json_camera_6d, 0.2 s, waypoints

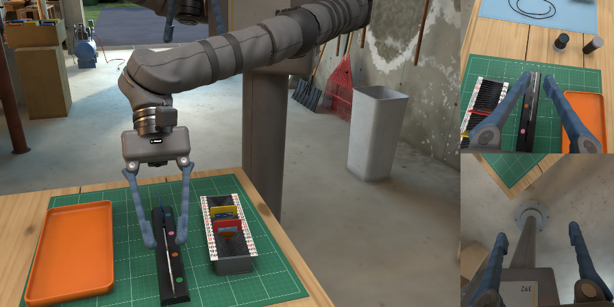R -85 -279 941, 0 91 41, -98 -8 19, 124. L -94 123 568, 14 97 -20, -97 9 -20, 26. Camera 436, 0 -91 -41
{"right": {"position": [-0.085, -0.279, 0.941], "rotation": [-0.207, 0.403, -0.891, -0.978, -0.081, 0.190], "gripper": 0.124}, "left": {"position": [-0.094, 0.123, 0.568], "rotation": [0.177, -0.226, -0.958, -0.975, 0.095, -0.202], "gripper": 0.026}}

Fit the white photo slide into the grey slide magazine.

{"right": {"position": [-0.085, -0.279, 0.941], "rotation": [-0.207, 0.403, -0.892, -0.978, -0.080, 0.190], "gripper": 0.124}, "left": {"position": [-0.094, 0.124, 0.568], "rotation": [0.175, -0.229, -0.958, -0.975, 0.094, -0.201], "gripper": 0.026}}
